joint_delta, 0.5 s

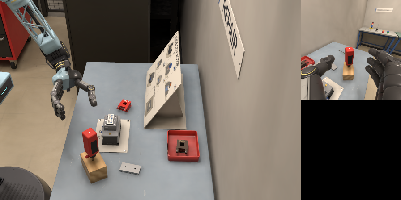R joints -21 21 11 138 92 -78 67, 571 -6 259, 54 -80 -26, -83 -56 2, 98, tips 0 -62 176, 30 60 178, 0 60 178, -30 60 178. Torso joints 514. Base. Camera 998 -977 1186, -11 75 -66, 99 16 1

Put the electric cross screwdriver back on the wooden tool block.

done
